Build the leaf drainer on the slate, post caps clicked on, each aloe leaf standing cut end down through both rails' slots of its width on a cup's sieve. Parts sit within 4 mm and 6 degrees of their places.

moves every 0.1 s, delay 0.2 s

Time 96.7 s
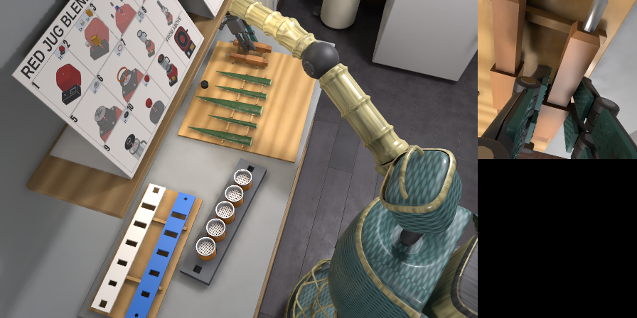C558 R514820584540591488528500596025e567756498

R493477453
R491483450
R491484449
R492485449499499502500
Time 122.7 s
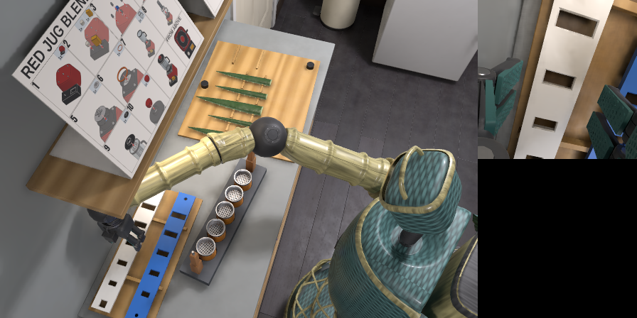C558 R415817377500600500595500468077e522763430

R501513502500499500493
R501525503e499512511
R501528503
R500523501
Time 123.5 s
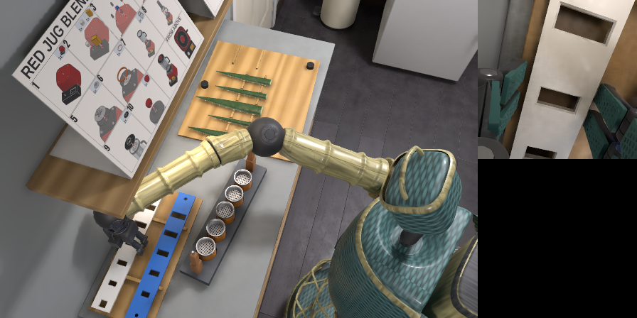C558 R415829378500600500595500469070e521768434

hold
hold
hold
hold
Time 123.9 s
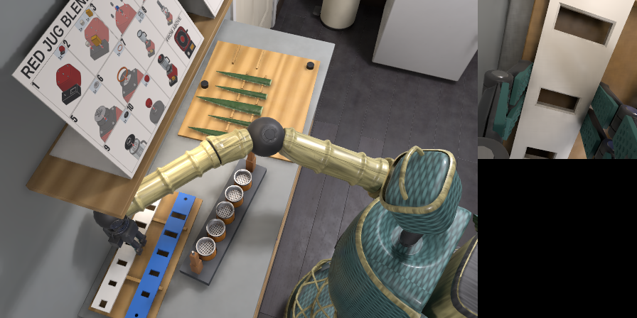C558 R415829378500600500595500469057e521768434

hold
R502486500
R505472502
R518464506500501500500e512478516
R531463510500502500500e520472530
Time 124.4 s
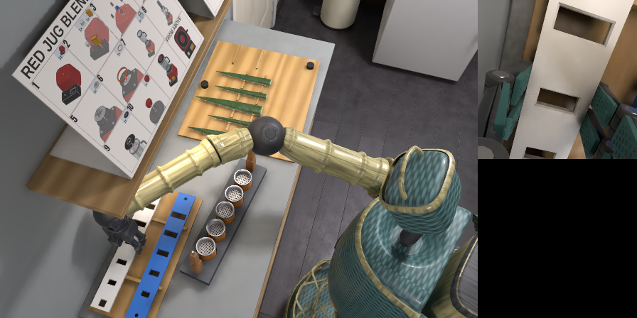C558 R416823378500600500595500469057e522765434

R537462513500502500500e524469533
R540462513500502499500e526470532
R540464513500503499500e527471530
R540465514500503499500e528472529
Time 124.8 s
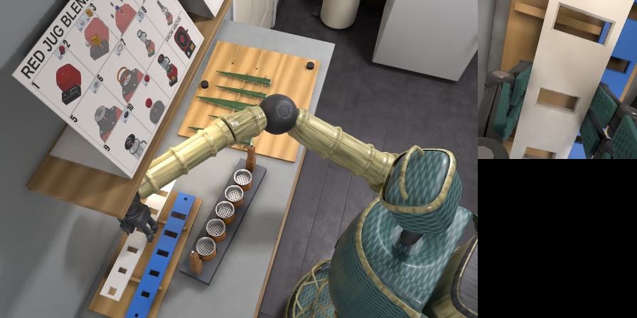C558 R432807383499600500594501466057e532752448

R542466515500502499500e529474528
R544468515500502499500e531476528
R546473515500503499500e533478529
R548479516500503499500e533481530
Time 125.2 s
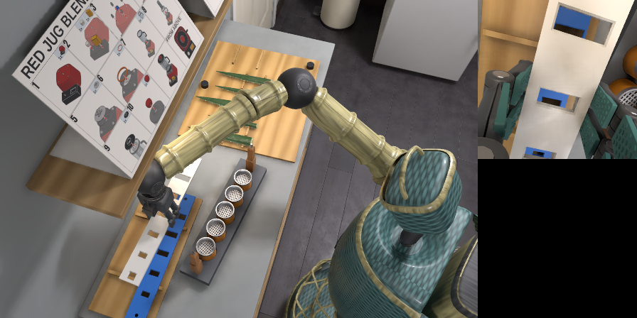C558 R450793389499600500593501463057e546740460

R550486517500503499500e535485532
R552492517500503498500e536488532
R551496517500502498500e536490531
R549499516500502499500e534493529
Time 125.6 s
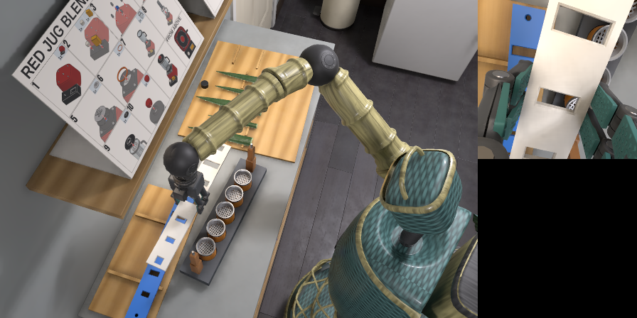C558 R472786395499600500591501458057e562732474

R538503512500502499500
R524507508
R510506503
hold
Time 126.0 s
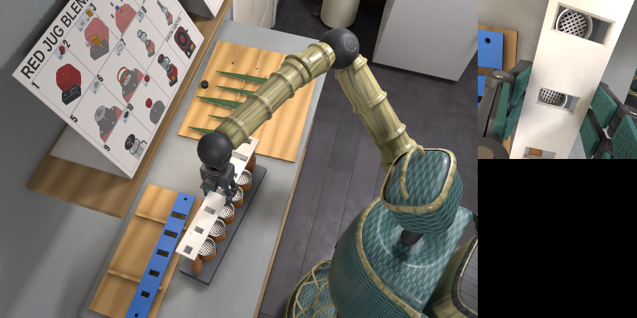C558 R489788400499600500590501456057e574730484

R501500500
hold
R500501500
R499506499
R499511499499500500500
